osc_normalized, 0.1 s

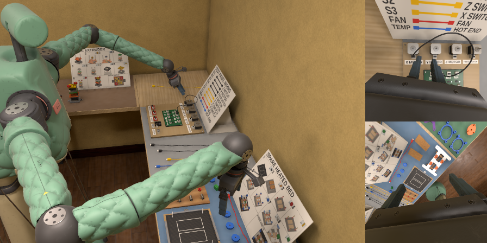R 728 -594 435, 0 0 -100, -65 -76 0, 110. L 814 609 146, 48 -10 -87, -22 -98 -1, 25. Base. Camera 424 -1306 1246, 16 81 -56, 98 -19 2

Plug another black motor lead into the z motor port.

[0.002, -0.002, -0.002, 0.000, 0.000, 0.000, -1.00, 0.029, -0.112, 0.041, 0.034, 0.085, -0.185, 0.55, 0.000, 0.000, 0.000]
